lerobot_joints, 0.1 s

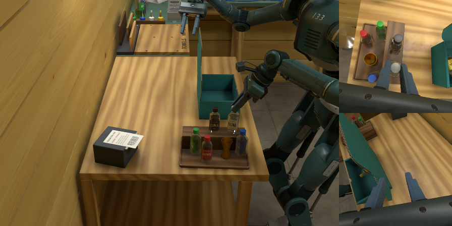R joints 51 43 -18 95 -95 96 -31, 527 -238 256, 29 60 -74, 90 -44 0, 40. L joints 68 70 -69 132 -119 72 47, 441 232 163, 52 -16 -84, -27 -96 1, 19. Torso joints 427. Base. Camera 798 1414 874, -10 -85 -52, -99 12 -1
{"right_j1.pos": 51.4, "right_j2.pos": 42.8, "right_j3.pos": -17.7, "right_j4.pos": 95.1, "right_j5.pos": -95.1, "right_j6.pos": 96.4, "right_j7.pos": -30.7, "right_grip.pos": 36, "left_j1.pos": 67.8, "left_j2.pos": 70.1, "left_j3.pos": -68.6, "left_j4.pos": 132.1, "left_j5.pos": -118.8, "left_j6.pos": 71.6, "left_j7.pos": 47.3, "left_grip.pos": 17, "t1.pos": 426.9, "forward.pos": 0.0, "left.pos": 0.0, "turn_left.pos": 0.0}

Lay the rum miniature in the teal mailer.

{"right_j1.pos": 51.4, "right_j2.pos": 42.8, "right_j3.pos": -17.7, "right_j4.pos": 95.1, "right_j5.pos": -95.1, "right_j6.pos": 96.4, "right_j7.pos": -30.7, "right_grip.pos": 36, "left_j1.pos": 71.1, "left_j2.pos": 69.9, "left_j3.pos": -66.0, "left_j4.pos": 132.3, "left_j5.pos": -114.0, "left_j6.pos": 74.9, "left_j7.pos": 45.3, "left_grip.pos": 13, "t1.pos": 427.0, "forward.pos": -0.1, "left.pos": 0.2, "turn_left.pos": 0.0}
